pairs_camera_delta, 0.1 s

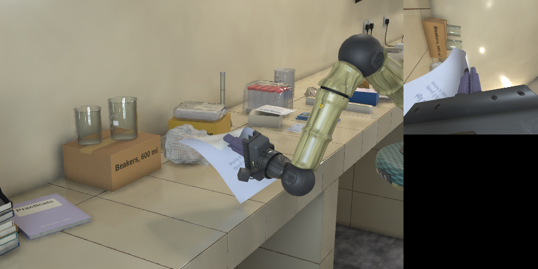R 70 15 1418, -67 -39 63, -13 -78 -62, 2. Camera 638, -1 -96 -28

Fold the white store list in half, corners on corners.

position x=+0 y=-1 z=+1 rotation rx=+0.0 ry=+0.0 rz=+0.1 grip=-2
